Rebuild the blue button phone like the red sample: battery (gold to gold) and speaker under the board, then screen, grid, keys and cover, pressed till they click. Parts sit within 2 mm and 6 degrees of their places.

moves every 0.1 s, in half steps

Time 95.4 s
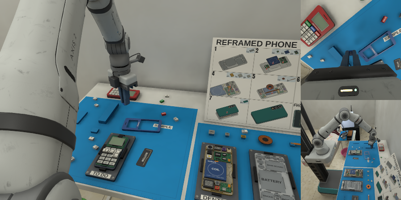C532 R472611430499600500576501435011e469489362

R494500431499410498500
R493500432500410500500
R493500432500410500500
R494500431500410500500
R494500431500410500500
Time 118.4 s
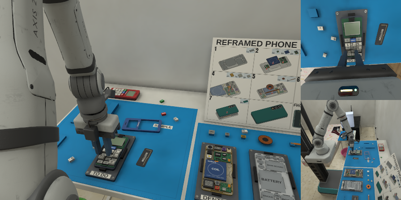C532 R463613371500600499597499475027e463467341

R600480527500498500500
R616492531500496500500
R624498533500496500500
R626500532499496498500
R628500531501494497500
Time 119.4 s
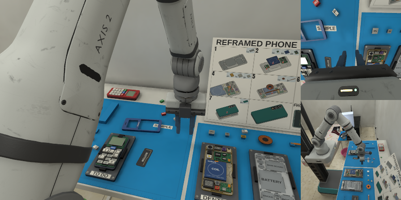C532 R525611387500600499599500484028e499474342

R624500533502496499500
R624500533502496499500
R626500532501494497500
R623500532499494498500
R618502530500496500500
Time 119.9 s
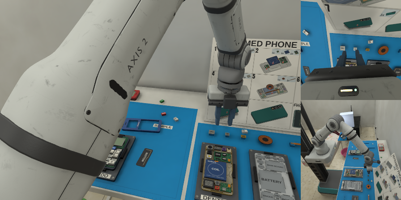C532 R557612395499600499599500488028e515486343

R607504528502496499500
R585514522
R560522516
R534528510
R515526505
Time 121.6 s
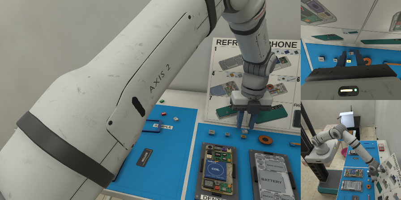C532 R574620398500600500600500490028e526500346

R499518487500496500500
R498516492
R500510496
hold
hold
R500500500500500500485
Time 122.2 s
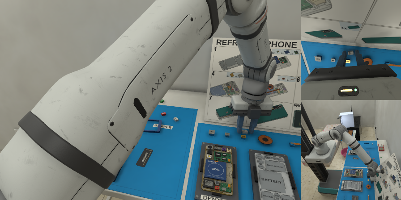C532 R574623396500600500600500492028e527501346

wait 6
R500498500500500500496
hold
hold
hold
R500500500
hold
hold
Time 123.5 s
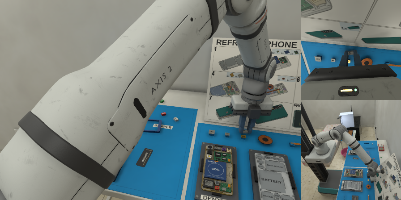C532 R574623396500600500600500492016e527501346

R500486500
R495470499
R475448494
R450442486
R414456476500504500500
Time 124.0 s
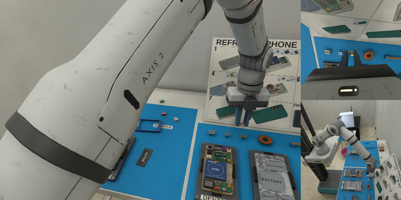C532 R567613395500600500600500492016e523493343

R388480468498506501500
R375496465498506501500
R372500464498506501500
R372500464500508500500
R372500464501508502500
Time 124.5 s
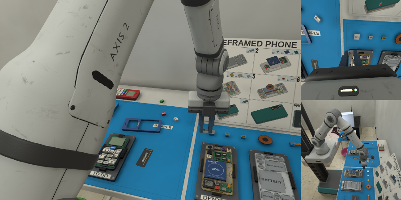C532 R538611387501600500599499486016e507478341

R372500464499506503500
R372500464499506503500
R371500467498508501500
R370500465500508500500
R372500464500506500500
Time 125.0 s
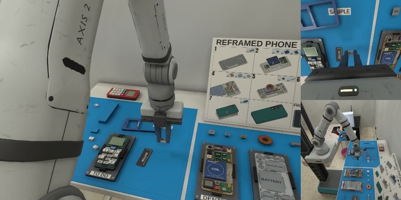C532 R505611378501600500598499480016e490469339

R373500466499506503500
R377500468499506503500
R384500469
R402502472501502502500
R425506479501502502500
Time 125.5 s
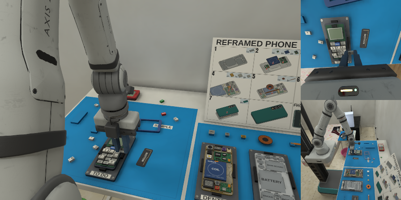C532 R474612368500600500597500475016e472465338

R451514487
R471518494
R486516496498500501500
R496510500
R500506500
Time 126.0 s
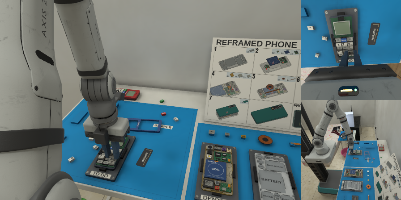C532 R468615367500600499597500475016e468467341

R501504502
hold
hold
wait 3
R499500498
R499504498502500499500
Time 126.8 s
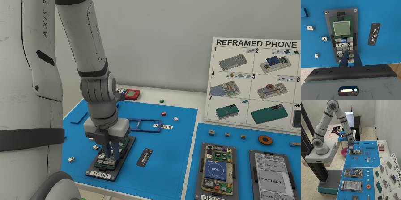C532 R468616367500600499597500475016e468467341

R499508498
R501510497
R502510499
R500508500
R500506500
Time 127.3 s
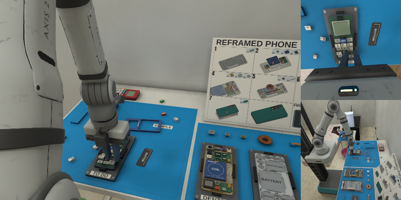C532 R468617367500600500597500475016e468469343

R500506500499500498510
R500506500500500500505
hold
hold
hold
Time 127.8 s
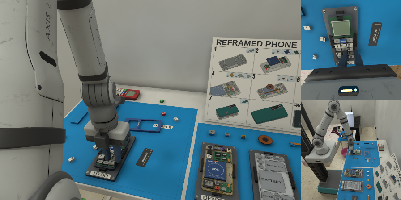C532 R468618367500600500597500475021e468469344

hold
hold
hold
R500488500
R504474502500502500507
R522466522500506500500
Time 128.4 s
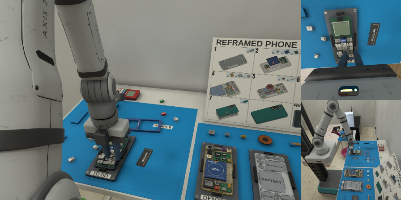C532 R469615367500600500597500474021e468467341

R544468544500512500500
R569478566500524500500
R582490579500536500500
R590498586500542500500
R591500588500544500500
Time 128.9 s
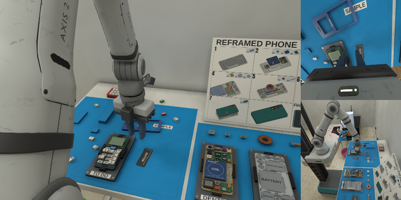C532 R488611386500600500586500449028e478469343

R590500586500544500500
R588500585500544500500
R589500587500544500500
R588500585502542499500
R582502579502538499500
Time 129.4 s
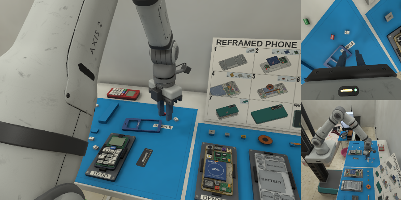C532 R508611406499600499563500423028e490480351

R571506569502532499500
R555516554502522499500
R538524538
R521526520500504500500
R509522507
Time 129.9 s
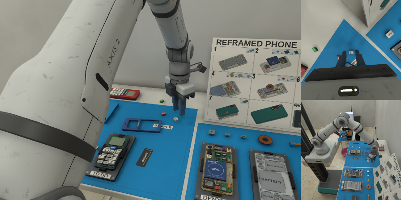C532 R522616419499600499549500413028e497491358

R501516502
R500512500
hold
R500504500
hold
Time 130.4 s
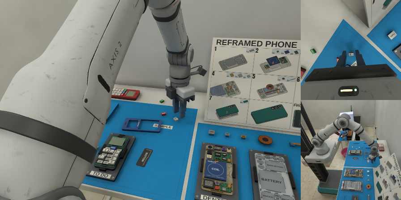C532 R522619419500600500549500413028e498493359

hold
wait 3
R492502495
R488506491
R486512492500502500500
R489518493
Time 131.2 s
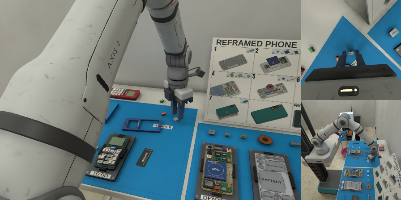C532 R520620418500600500548500412028e497493359

R492516495
R496510498
hold
hold
R500500500500500500485
hold
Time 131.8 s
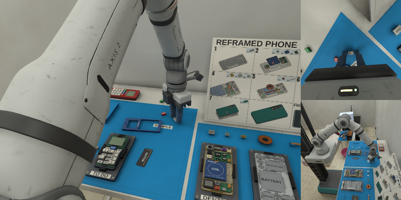C532 R519622417500600500548500412028e497494360

hold
R500498500
hold
hold
hold
R500500500500500500496
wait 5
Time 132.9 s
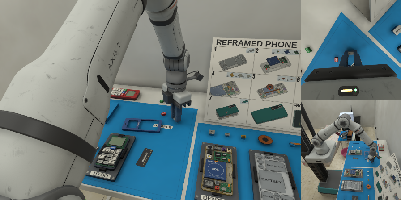C532 R519622417500600500548500412016e497494360

R500488500
R496472498
R486452488502496499500
R467442475500488500500
R439454455500474500500
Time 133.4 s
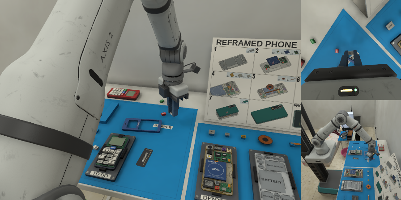C532 R516614415500600500551500414016e494487356

R416476436500462500500
R402494425500456500500
R399498423497456499500
R400500425497456499500
R400500425498456501500
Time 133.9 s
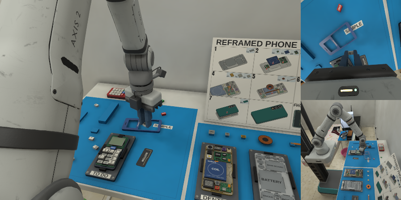C532 R489611395501600500581499442016e481474348

R401502423498456501500
R402502425498456501500
R408500431500460500500
R417500438501468502500
R433504449499480503500
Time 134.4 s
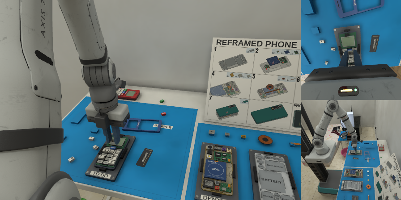C532 R466611377500600500596500472016e467467341

R450508462498488501500
R468514477
R482516485
R492514495
R499510498
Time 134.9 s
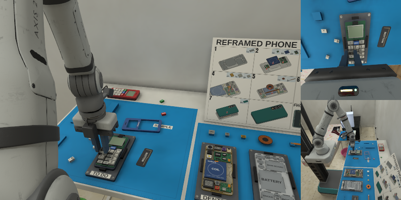C532 R460615373500600499597500475016e462468342

R500506500
hold
hold
R500500500
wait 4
R501502502
R501506502
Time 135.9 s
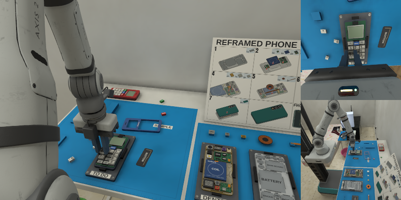C532 R460616373500600499597500475016e462469343

R502508499
R500506500
R500504500
hold
R500502500501500502510
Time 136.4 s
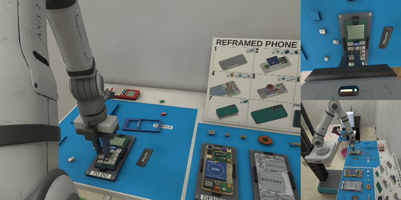C532 R460617373500600499597500475016e462470344

R500500500501502502505
hold
hold
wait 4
R500486500
R497474506500500500507
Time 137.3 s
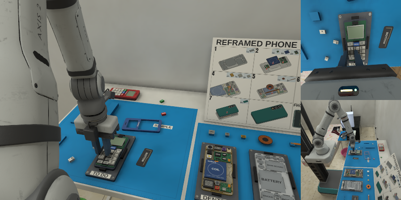C532 R460616373499600500597500474021e462469343

R482470532500502500500
R465476563500504500500
R450486588500506500500
R448496593500508500500
R454508583500506500500
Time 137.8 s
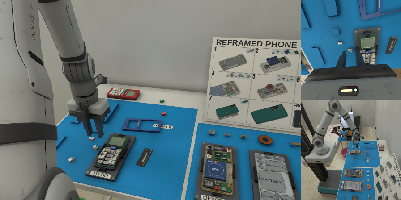C532 R451611389500600500596500470028e457471345

R466514564500504500500
R478520538
R490522518
R496518505
R498512501
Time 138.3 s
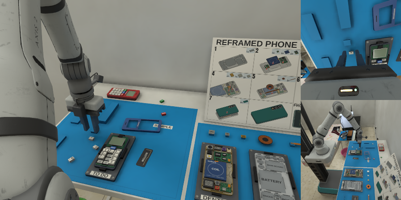C532 R446616399500600499595500469028e454477351

R500508500
hold
R500502500
hold
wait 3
R498500492500502500500
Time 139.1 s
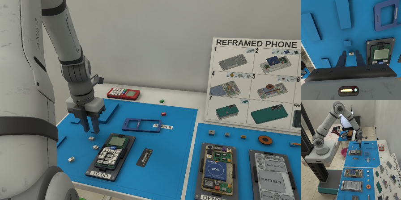C532 R446617399500600500595500469028e454478352

R496500486
R495500484
R496502486
R498508492
R500514496
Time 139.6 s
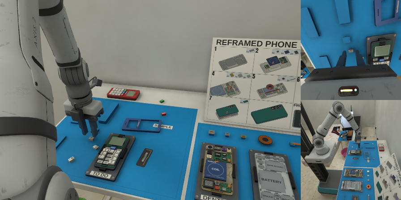C532 R445618396500600500595500468028e453478352

R500520500
R500522500
R500516500
R500510500
hold
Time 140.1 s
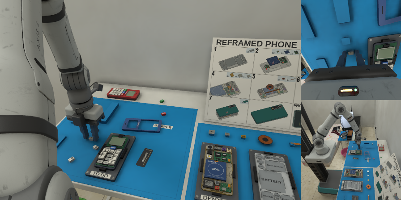C532 R445622395500600500595500468028e453481354

hold
R500498500500502500485
hold
hold
hold
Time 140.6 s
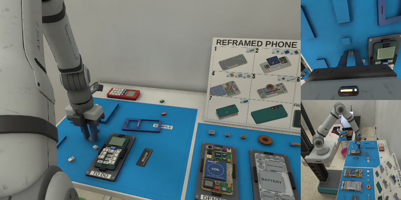C532 R445622395500600500594500467017e453481354

hold
hold
hold
R500500500500500500496
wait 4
R501490497
R502476496
R506454487500498500500
R514442469500496500500
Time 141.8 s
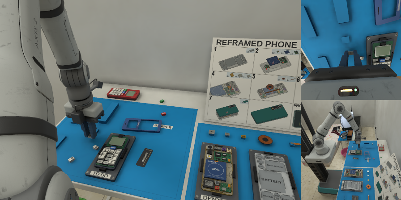C532 R446618394500600500595500467016e453477351

R529454439500494500500
R540476411500492500500
R544494405499492498500
R541500413499492498500
R534506431
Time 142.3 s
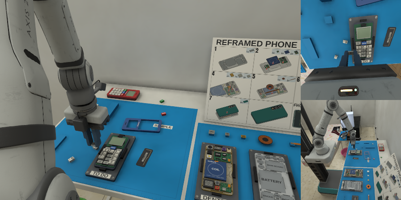C532 R455611375500600500596500474016e459466340

R525508448
R516512468
R508514482
R503514494
R502510499
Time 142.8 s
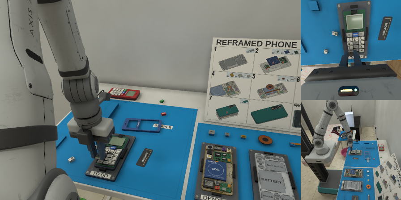C532 R458614366500600500597500474016e461466340

R500506500
R500504500
hold
hold
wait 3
R500502500
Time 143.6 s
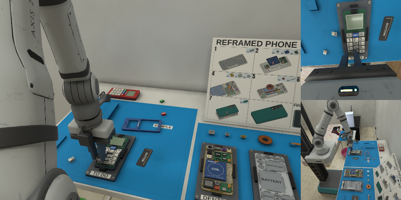C532 R458615367500600500597500474016e461467341

R499504498
R499506498
R500510500
R500510500
R500508500
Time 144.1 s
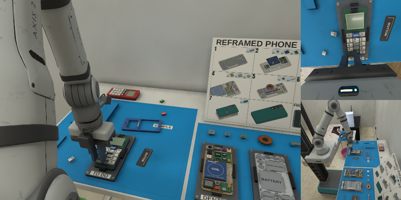C532 R458617366500600500597500474016e460469343

hold
R500504500498500501510
R500504500498500501505
hold
hold
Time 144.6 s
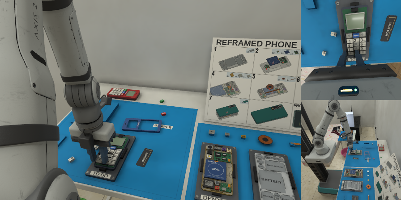C532 R458618367500600499597500474022e461469343

hold
hold
R500500500
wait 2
R500488500
R496474500500502500500
R473466509500516500500
R445468521500534500500
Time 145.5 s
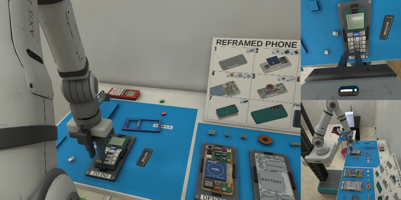C532 R458615367500600499596500473021e460466339

R422482530500548500500
R414496532500556500500
R426512528500550500500
R445524521500536500500
R470528513501520502500
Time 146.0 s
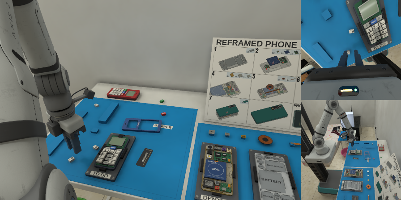C532 R438614374501600499576499435021e448469341

R489526504
R497518502
R500512500
R500506500
R500504500
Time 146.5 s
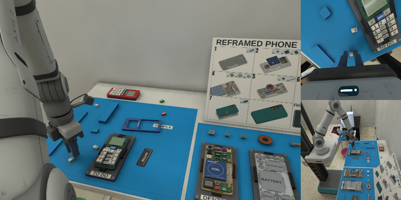C532 R437618375500600500574500432021e446472344

R500502500
hold
hold
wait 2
R496504493
R491508489500502500500
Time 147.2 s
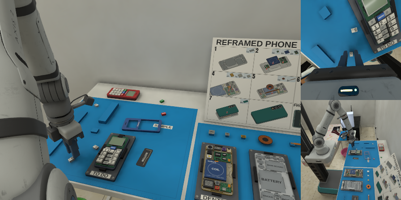C532 R437619375500600500574500432021e446473344

R490514487500504500500
R492518491
R494514494500502500500
R496508498
hold
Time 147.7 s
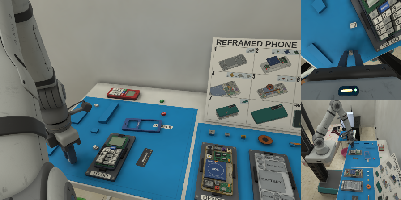C532 R435622373500600500572500431021e444475346

hold
R500500500500500500488
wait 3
R500500500500500500497
hold
hold
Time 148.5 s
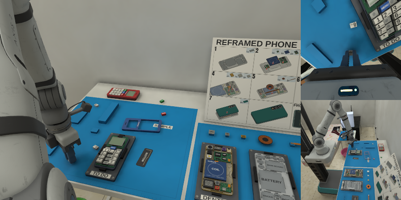C532 R435622373500600500572500431011e444475346

R500488500
R502472499500496500500
R508458498500472500500
R514454496500446500500
R525462495500426500500
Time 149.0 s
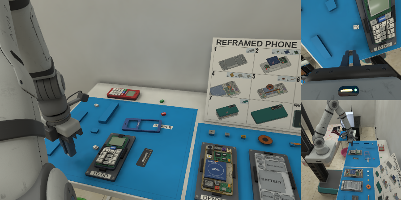C532 R436614372500600500587500451011e446469341

R533474492500414500500
R538486489500408500500
R540492488502408499500
R542496489502408499500
R542498489499408498500
